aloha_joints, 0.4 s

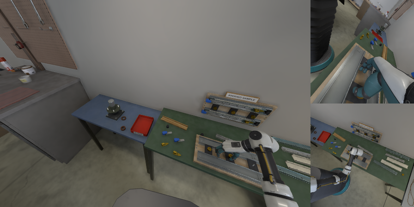R joints 19 33 85 69 -97 -75, 438 -343 42, 0 0 -100, 19 98 0, 52, tips 18 10 124, 24 77 125, 7 77 125, -10 41 67, -21 39 60. Torso joints 445. Base. Camera 73 11 698, 75 16 -64, 20 -98 0
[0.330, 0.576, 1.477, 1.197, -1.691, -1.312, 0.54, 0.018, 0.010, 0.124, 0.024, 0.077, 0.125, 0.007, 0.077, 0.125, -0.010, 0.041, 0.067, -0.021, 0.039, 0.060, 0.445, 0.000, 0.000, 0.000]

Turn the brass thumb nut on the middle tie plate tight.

[0.456, 0.542, 1.296, 1.143, -1.715, -1.407, 0.45, 0.016, 0.020, 0.124, 0.024, 0.078, 0.125, 0.007, 0.077, 0.125, -0.010, 0.041, 0.066, -0.021, 0.039, 0.060, 0.445, 0.000, 0.000, 0.000]
